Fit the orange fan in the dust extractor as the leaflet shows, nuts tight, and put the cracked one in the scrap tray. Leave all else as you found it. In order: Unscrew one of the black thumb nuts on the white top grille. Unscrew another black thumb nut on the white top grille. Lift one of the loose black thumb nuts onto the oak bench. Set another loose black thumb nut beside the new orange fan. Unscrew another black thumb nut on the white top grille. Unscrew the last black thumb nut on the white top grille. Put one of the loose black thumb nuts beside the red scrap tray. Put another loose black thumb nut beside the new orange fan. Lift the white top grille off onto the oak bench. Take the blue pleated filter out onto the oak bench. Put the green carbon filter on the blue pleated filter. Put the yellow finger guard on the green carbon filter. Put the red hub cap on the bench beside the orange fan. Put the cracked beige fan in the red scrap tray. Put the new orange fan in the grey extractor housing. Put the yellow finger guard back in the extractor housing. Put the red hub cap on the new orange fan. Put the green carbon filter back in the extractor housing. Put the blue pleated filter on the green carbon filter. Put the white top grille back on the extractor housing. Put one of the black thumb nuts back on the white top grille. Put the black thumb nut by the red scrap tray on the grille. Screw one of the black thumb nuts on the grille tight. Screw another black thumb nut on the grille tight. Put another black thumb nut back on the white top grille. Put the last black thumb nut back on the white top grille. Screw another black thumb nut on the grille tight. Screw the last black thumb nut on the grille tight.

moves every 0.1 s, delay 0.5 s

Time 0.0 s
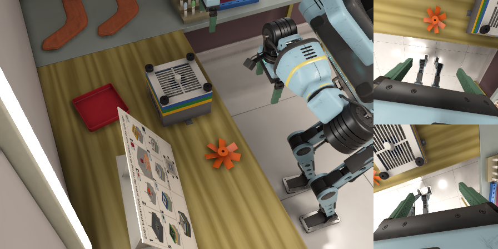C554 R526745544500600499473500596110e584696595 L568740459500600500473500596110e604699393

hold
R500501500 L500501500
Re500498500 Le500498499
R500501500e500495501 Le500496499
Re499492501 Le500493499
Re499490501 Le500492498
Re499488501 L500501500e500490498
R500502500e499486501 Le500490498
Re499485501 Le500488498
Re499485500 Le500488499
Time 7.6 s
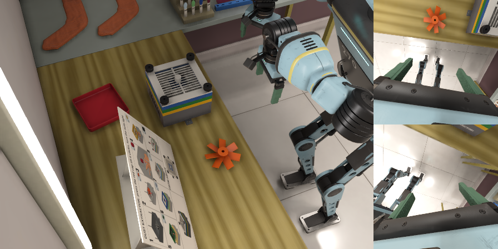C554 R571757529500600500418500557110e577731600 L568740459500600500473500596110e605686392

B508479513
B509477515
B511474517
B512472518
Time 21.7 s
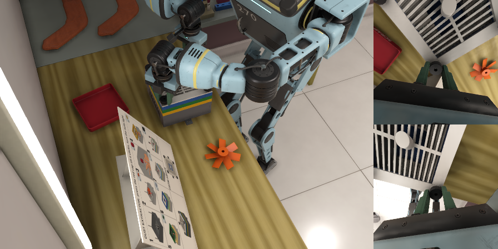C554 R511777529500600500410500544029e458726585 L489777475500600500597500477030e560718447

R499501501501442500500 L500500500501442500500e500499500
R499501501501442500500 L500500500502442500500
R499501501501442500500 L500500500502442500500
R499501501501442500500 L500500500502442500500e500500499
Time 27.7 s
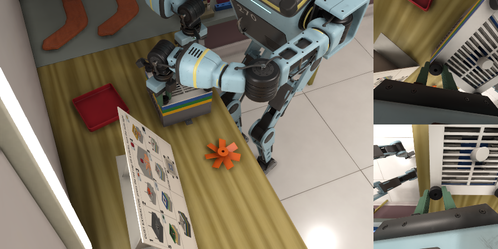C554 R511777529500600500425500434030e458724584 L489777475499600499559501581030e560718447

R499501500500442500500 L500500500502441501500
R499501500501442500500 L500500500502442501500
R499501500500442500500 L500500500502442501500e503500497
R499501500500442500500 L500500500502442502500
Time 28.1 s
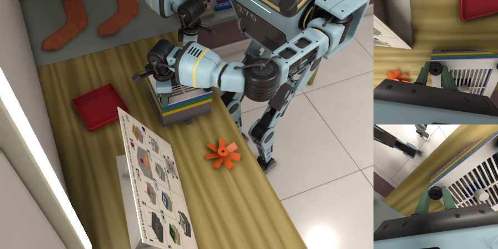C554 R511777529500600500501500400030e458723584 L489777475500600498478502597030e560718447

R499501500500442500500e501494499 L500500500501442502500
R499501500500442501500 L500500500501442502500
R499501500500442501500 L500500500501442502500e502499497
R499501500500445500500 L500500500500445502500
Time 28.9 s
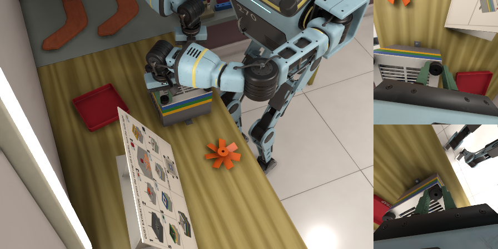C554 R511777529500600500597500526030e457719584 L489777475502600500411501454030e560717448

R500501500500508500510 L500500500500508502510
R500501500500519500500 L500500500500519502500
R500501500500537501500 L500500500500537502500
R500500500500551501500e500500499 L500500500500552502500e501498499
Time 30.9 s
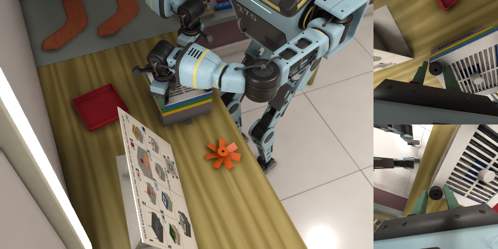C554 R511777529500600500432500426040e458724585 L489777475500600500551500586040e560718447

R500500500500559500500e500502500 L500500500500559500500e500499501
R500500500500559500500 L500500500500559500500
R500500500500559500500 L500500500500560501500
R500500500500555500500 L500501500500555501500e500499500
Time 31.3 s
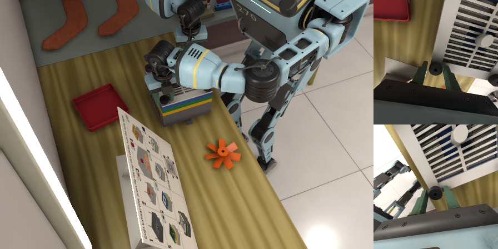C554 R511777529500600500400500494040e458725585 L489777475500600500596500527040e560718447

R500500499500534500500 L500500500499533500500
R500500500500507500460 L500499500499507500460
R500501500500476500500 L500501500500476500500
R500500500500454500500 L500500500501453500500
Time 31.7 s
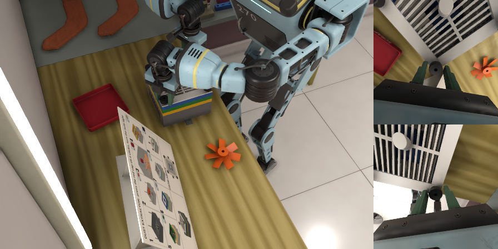C554 R511777529500600500440500580040e458727585 L489777475500600500575500434040e560718447

R500500500500444500500e499493500 L500500500501444500500e500500499
R500500500500442500500 L500500500501443500500
R500500500500442500500 L500500500501442500500
R500500500500442500500 L500500500501441500500e500499499
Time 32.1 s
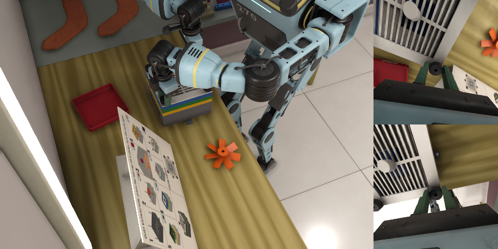C554 R511777529500600500453500588030e458728585 L489777475500600500565500424030e560718447

R500500500500441500500 L500500500501442500500
R500500500500442500500e499494501 L500500500501442500500
R500500500500442500500 L500500500501442500500
R500500500500442500500 L500500500501442500500
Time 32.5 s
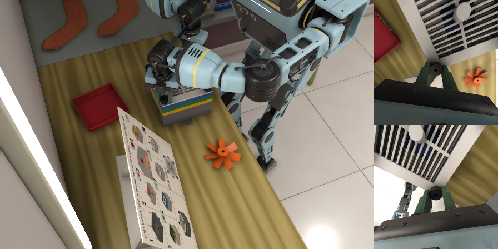C554 R511777529500600500406500534030e458726584 L489777475500600499599500487030e560718447

R500500500500442500500 L500500500501442500500e501499499
R500500500500442500500 L500500500501442500500
R500500500500442500500 L500500500501442500500
R499500500501442500500e500495500 L500501500501442500500e501500498
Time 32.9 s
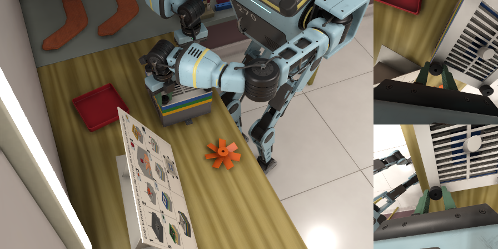C554 R511777529500600500419500442030e458724584 L489777475500600499567501574030e560718447

R499501500501442500500 L500501500501442500500
R499501500501442500500 L500501500501442500500
R499501500501442500500 L500501500501442501500e502500498
R499501500501442500500 L500501500501442501500
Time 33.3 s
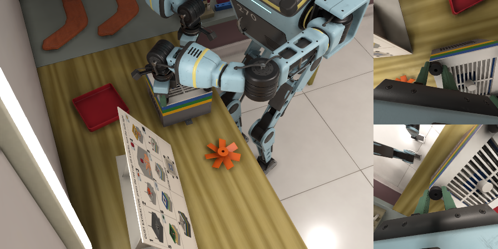C554 R511777529500600500490500400030e458723584 L489777475500600499488501599030e560718447

R499501500501442500500e500494498 L500501500501442501500
R499501500500442500500 L500501500501442501500e501499498
R499500500500442501500 L500500500501442501500
R499499500500442501500 L500499500501442501500
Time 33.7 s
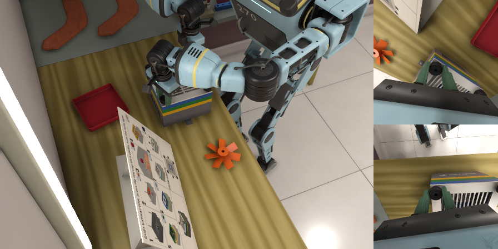C554 R511777529500600500569500428030e458721585 L489777475501600499417501556030e560717447

R499497500500445501500 L500497500501445501500e501498498
R500497500500464501500 L500497500500464500500
R500497500500486501500 L500497500500486500500
R500497500500497501500 L500497500500497501500
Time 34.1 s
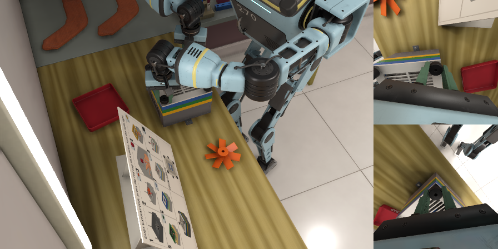C554 R511777529500600500600500505030e457719584 L489777475501600500404501474030e560717447

hold
hold
R500499500500508501510 L500499500500508500510
R500500500500519501500 L500501500500519501500
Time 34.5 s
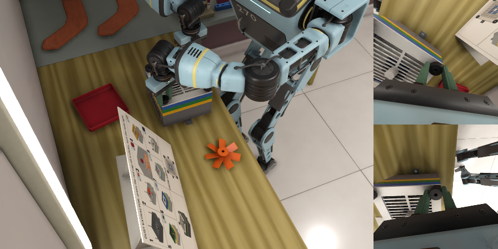C554 R511777529500600500583500555030e457719584 L489777475500600500430500428030e560717447

R500502501500536500500 L500501500500536501500
R500502500500550500500e500501500 L500501500500550500500e500500500
R500501500500556500500 L500501500500556501500
R500500500500557500500 L500501500500557501500
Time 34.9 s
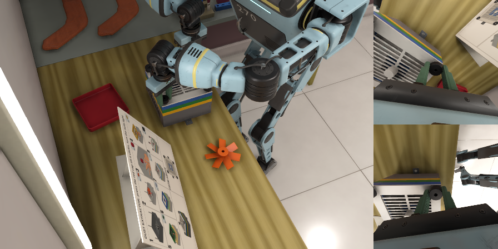C554 R511777529500600500584500555031e457719584 L489777475500600500430500429030e560717447

R500500500500557500500 L500501500500557501500e500500500
R500500500500557500500 L500500501500557500500
R500500500500558500500 L500500500500558500500
R500501501500558500500e500502499 L500501500500558500500e500500500
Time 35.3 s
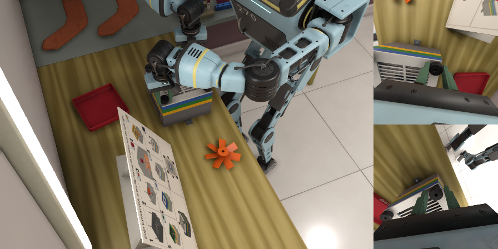C554 R511777529500600500600500499040e457720584 L489777475500600500402500479037e560717447

R500500500500558500500 L500500500500558501500
R500500500500553500500 L500499500499553501500
R500500500500532500500 L500500500499532500500
R500500500500506500460 L500500501500506500460
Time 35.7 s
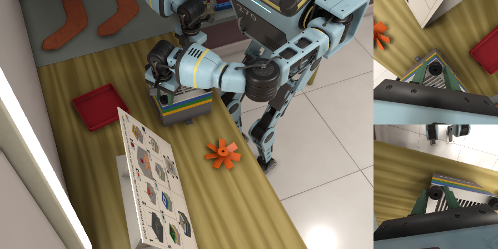C554 R511777529500600500558500418040e458722585 L489777475500600500426500567040e560718447

R500500500500476500500 L500500500500477500500e500497500
R500500500501454500500 L500500499500454500500
R500500500501444500500e500494499 L500500500500443499500
R500500501500442500500 L500500500501442499500
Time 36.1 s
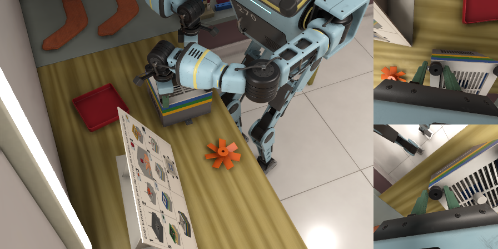C554 R511777529500600500491500400040e458723585 L489777475500600500487500599040e560718447

R500500501500442500500 L500500500501442500500e499498500
R500500501501442500500 L500500500501442499500
R500500501501442500500 L500500500501442499500
R500500501500442500500e500495499 L500500500501442499500e500500501
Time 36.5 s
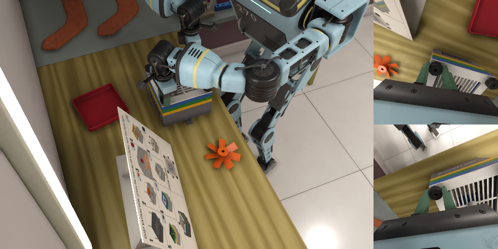C554 R511777529500600500545500410029e458722585 L489777475500600500437500578030e560718447

R500499501500442500500 L500499500501442499500
R500497501501442500500 L500497500501442499500
R499496501500455501500 L500496500501455500500e501497499
R499496501500477501500 L500496500501477500500
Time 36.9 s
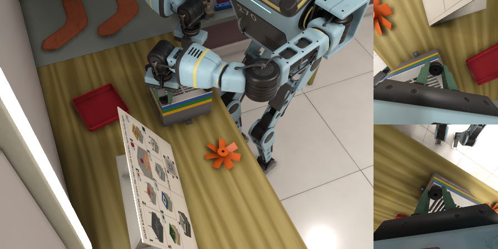C554 R511777529500600500597500475029e458721584 L489777475500600499400500503030e560718447

hold
hold
L500498500501509500510
L500500500501520500500
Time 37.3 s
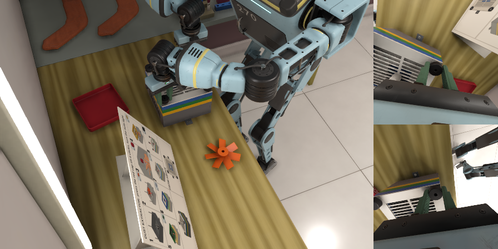C554 R511776529500600500586500551029e458719584 L489777475500600499427499432030e560717447

L501502500501536499500
L500502501501551499500e501501500
L500501501500558500500
L500500500500559501500
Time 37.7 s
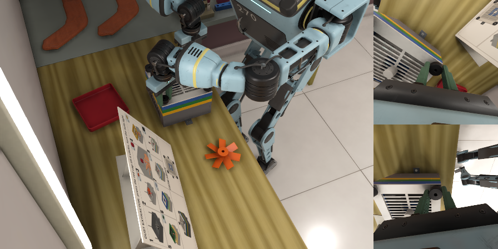C554 R511776529500600500583500556029e458719584 L489777475499600499428499431037e560717447

L500501500500560500500e500500500
L500500500500560500500
L500500501500559501500
L500500500500559501500e500499500
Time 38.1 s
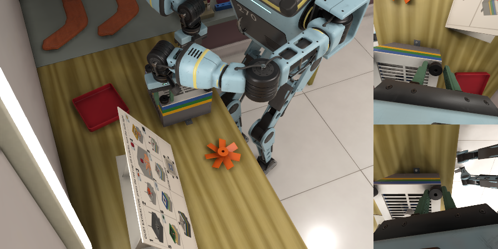C554 R511776529500600500583500556029e458719584 L489777475500600500402500480040e560717447

L500500500499559500500
L499499501499560500500
L500501501500560500500e500500500
L500500500500559501500
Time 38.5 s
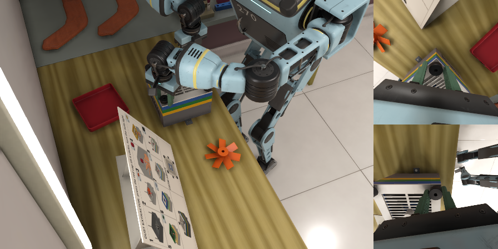C554 R511776529500600500583500556029e457719584 L489777475500600500422500563040e560718447

L500500499500559501500
L500500500499559500500e501500500
L499500501499559500500
L499500501500559501500e499498500
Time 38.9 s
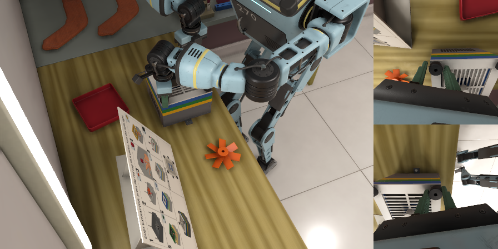C554 R511776529500600500583500556029e458719584 L489777475500600500499500600040e560718447

L500500500500559500500
L500499499500559500500
L500499500500560501500e500499500
L500501500500560501500
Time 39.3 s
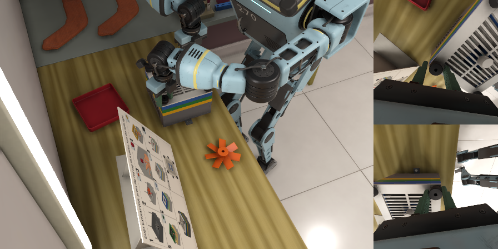C554 R511776529500600500583500556029e458719584 L489777475500600500576500565040e560718447

L500500500499559501500
L500501501499555500500
L499500501500534500500e501498500
L500500500500506500460
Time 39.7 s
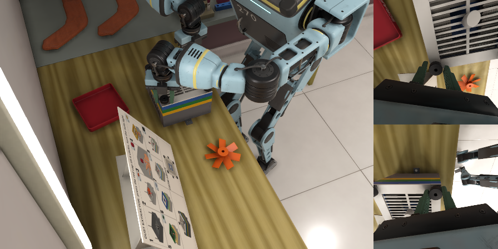C554 R511776529500600500583500556029e457719584 L489777475500600500599500484040e560718447

L500499500500476500500
L500500500500454500500
L500500500500443500500e500499500
L500500500501442500500
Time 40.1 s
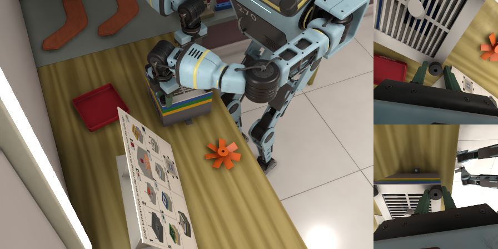C554 R511776529500600500583500556029e458719584 L489778475500600500554500416040e560718447

L500500500501442499500
L500500500501442499500e500499500
L500500500500442499500
L500500500500442500500
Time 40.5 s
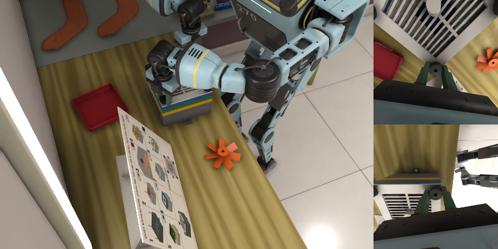C554 R511776529500600500583500556029e458719584 L489777475500600500590500457030e560718447

L500500500500442500500e499499500
L500500500500442499500
L500500500500442499500
L500500500500442500500e500499500
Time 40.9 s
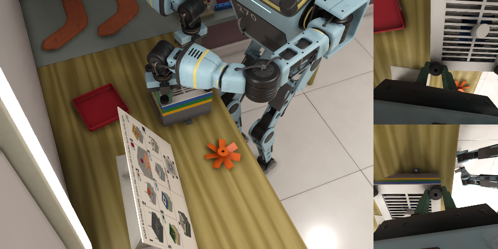C554 R511776529500600500583500556029e458719584 L489777475500600500592500540030e560718447

L500500500501442500500
L500500500501442500500e499498500
L500501500500442499500
L500500500500442499500
